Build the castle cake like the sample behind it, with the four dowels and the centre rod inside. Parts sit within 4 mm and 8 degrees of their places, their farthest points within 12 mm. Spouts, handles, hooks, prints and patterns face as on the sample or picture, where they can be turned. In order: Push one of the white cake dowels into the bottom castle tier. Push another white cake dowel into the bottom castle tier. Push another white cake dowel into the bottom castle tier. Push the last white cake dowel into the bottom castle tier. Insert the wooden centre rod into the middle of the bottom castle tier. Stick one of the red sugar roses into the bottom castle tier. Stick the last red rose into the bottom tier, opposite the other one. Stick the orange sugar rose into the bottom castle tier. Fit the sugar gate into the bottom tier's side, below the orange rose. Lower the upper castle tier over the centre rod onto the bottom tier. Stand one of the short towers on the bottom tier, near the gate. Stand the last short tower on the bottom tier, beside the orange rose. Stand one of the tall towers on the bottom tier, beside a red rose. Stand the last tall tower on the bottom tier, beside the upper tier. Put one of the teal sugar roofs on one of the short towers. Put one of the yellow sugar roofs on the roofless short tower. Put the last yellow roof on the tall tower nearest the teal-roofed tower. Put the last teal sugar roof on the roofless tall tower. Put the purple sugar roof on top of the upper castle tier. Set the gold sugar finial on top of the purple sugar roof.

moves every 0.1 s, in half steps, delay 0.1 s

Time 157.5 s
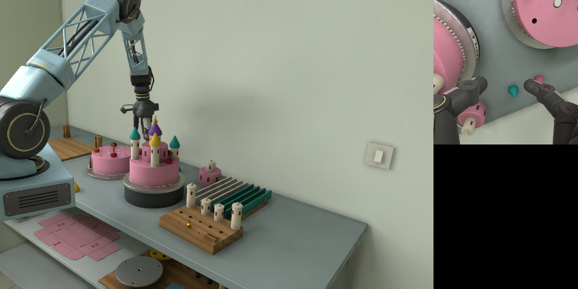C517 R432616638508600504466499594055t500460676i530625657m500538678r470624658e424479542

R612500491499496504500
R611504491499496504500
R612506491498496502500
R612510491498496502500
R612514491498496502500
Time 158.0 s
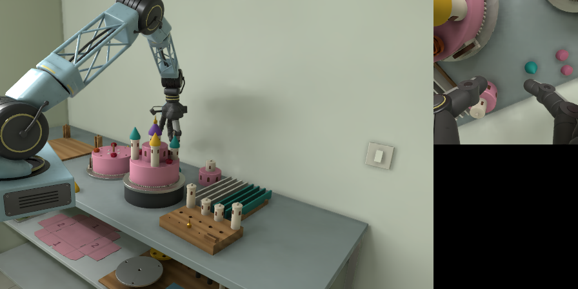C517 R465617636504600502462499593055t500460676i530625657m500538678r470624658e444488536

R612518489499498504500
R610522489498498502500
R609524492498498502500
R598530492498498502500
R586534492
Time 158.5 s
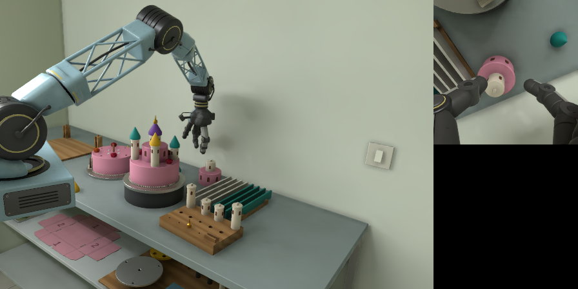C517 R494623633500600500460500592055t500460676i530625657m500538678r470624658e459503535

R558530494
R528524498500498498500
R508514500
hold
hold
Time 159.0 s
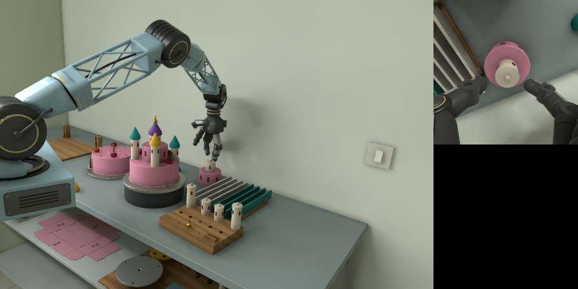C517 R503629632500600500459500591055t500460676i530625657m500538678r470623658e462509536

hold
R501504504
R499512506
R499526504
R498534502502500500500
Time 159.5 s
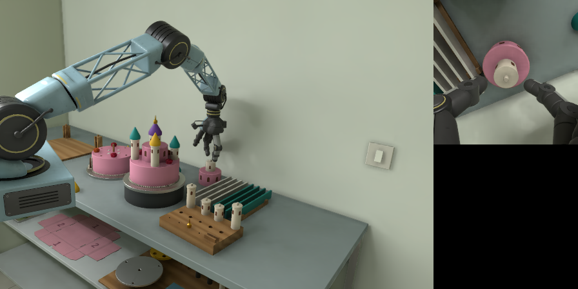C517 R503631633500600500459500591055t500460676i530625657m500538678r470623658e462510537

R500540502
R500538500t500501500m500498500r500501499
R500530500t500502500i500499501m500497500
R500520500t500505499i500495504m500492498r500499501
Rt500500501i500501500m500499500r500502498
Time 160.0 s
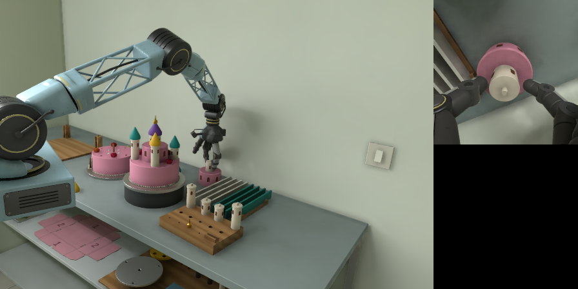C517 R503640634500600500459500591053t500461676i530624657m500536678r470623659e463515539

Rt500501500i500501499
Rt500501500m500500501
Rt500505500m500496500
Rm500495500
Rt500505500m500495500
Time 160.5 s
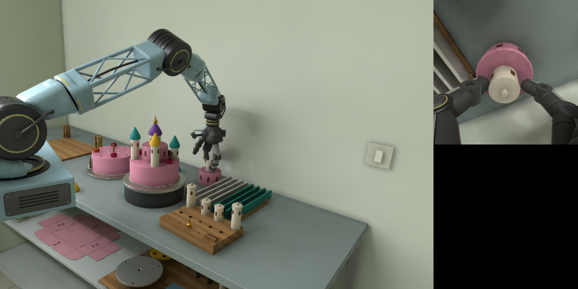C517 R503641634500600501459500591046t500464676i530624657m500533678r470622659e463516539

Rt500499500m500495500
Rt500501500m500498500
Rt500504499i500497503m500494498r500501499
Rt500508498i500493506m500491497r500496503
Rt500509498m500489497r500492506
Rt500509498i500492506m500489497r500491507
Ri500492506r500494504
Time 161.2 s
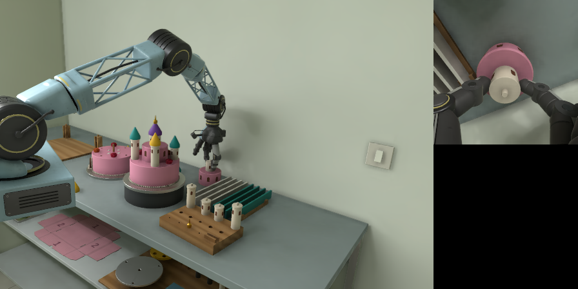C517 R503641634500600501459500591040t500466676i530619662m500529678r470616665e463516539

Ri500492506r500498501
Ri500492505
Ri500492505r500502498
R500486498i500492505
R496470499i500492505e502486491
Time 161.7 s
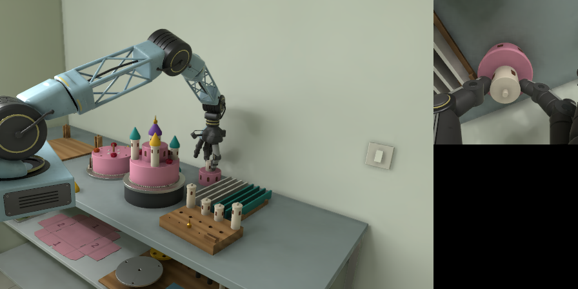C517 R503641634500600501459499591038t500467676i530608670m500529678r470604673e464516539

R484450501500504500500i500493504
R466438505500508500500
R437436511500512500500
R411444515500518500500
R401454515498524500500t500508498i500498501m500489497r500506496
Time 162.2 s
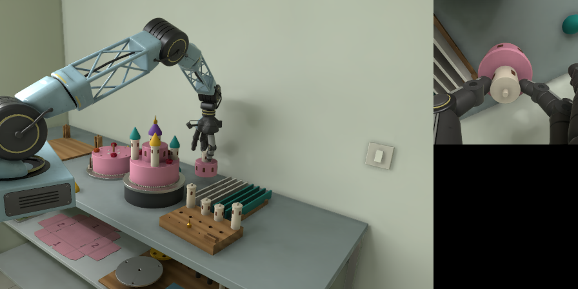C517 R495629635500600501464499593038t500468676i530599675m500529678r470602674e459506537

R397460515498528502500
R395464518500530502500
R395466518500532500500
R393466516500534500500
R395470516500534502500
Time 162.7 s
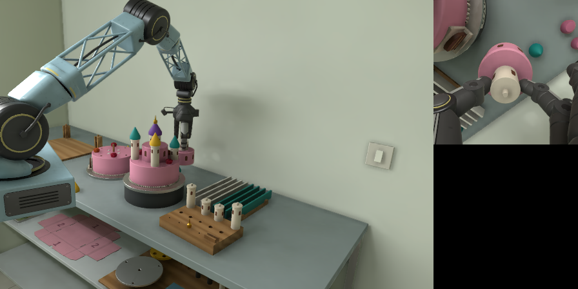C517 R467618639501600501490499599038t500468676i530598676m500529678r470603673e444492540

R395472516500536502500
R395472516500536500500
R392474519498536500500
R392474519498536502500
R393476516500536502500
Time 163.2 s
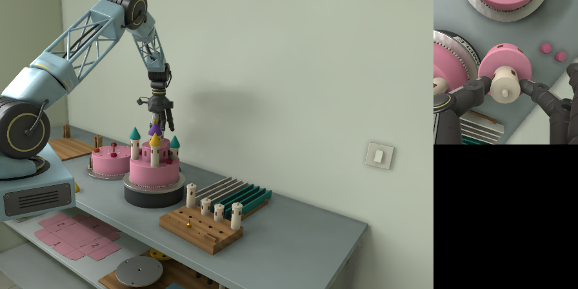C517 R438611644501600500524499597038t500468676i530597676m500529678r470603673e426483544

R393472516500534500500
R393472516500532500500
R393472518500532500500
R395472516500530500500e442490508
R395474516500526500500e447494509
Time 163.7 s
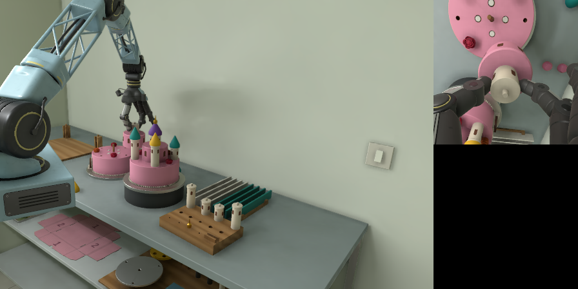C517 R407604649500600500556500583038t500468676i530597676m500529678r470603673e405478548

R407484515500520500500
R423494514500516500500
R454506506500510502500
R480512502
R496510499
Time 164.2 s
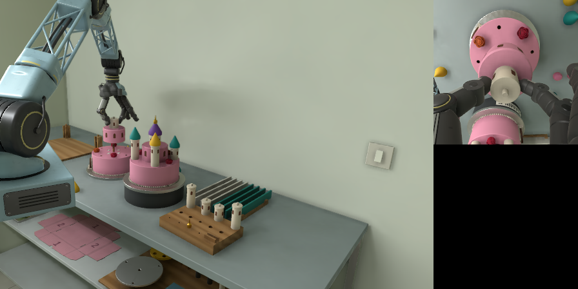C517 R387602652501600500568500573038t500468676i530597676m500529678r470603673e396478550

hold
hold
hold
hold
hold
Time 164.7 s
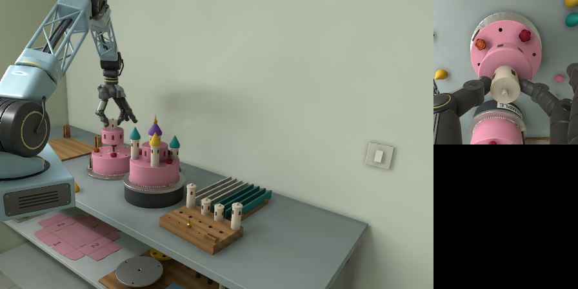C517 R386604652500600500568500573038t500468676i530597676m500529678r470603673e396479551

R502504500502500498500
R504512501
R502514500
R502512500
R502510498
